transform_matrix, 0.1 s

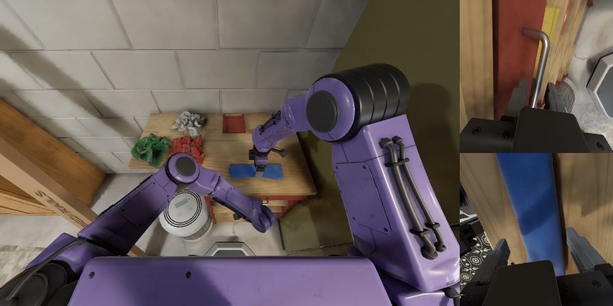R 490 -126 911, 0 0 -100, 100 0 0, 92. L 356 -114 768, 50 0 -87, -87 0 -50, 31. Base. Head 0 54. Camera 123 0 1532, 58 0 -81, 0 -100 0
right matrix: 0.000 1.000 -0.003 0.490 1.000 0.000 0.002 -0.126 0.002 -0.003 -1.000 0.911; gripper: 0.092
left matrix: 0.000 -0.867 0.498 0.356 -1.000 0.000 0.000 -0.114 0.000 -0.498 -0.867 0.768; gripper: 0.031
base: 0.000 0.000 0.000
head: -0.001 0.949

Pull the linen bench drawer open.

right matrix: 0.000 1.000 -0.003 0.489 1.000 0.000 0.004 -0.126 0.004 -0.003 -1.000 0.911
left matrix: -0.001 -0.867 0.498 0.358 -1.000 0.000 0.000 -0.114 0.000 -0.498 -0.867 0.767; gripper: 0.028
head: -0.001 0.946
